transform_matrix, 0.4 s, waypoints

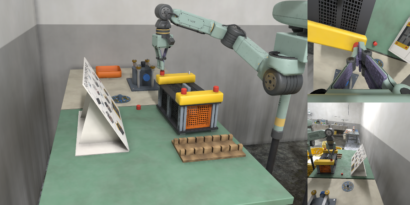R 648 -326 223, 0 0 -100, 93 38 0, 0. Base. Camera 898 1010 549, -15 -92 -35, -99 15 2
matrix: -0.378 0.926 0.002 0.648 0.926 0.378 -0.001 -0.326 -0.002 0.001 -1.000 0.223; gripper: 0.000
base: 0.000 0.000 0.000

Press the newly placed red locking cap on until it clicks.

matrix: -0.377 0.926 0.003 0.648 0.926 0.377 -0.004 -0.326 -0.005 0.001 -1.000 0.213; gripper: 0.001
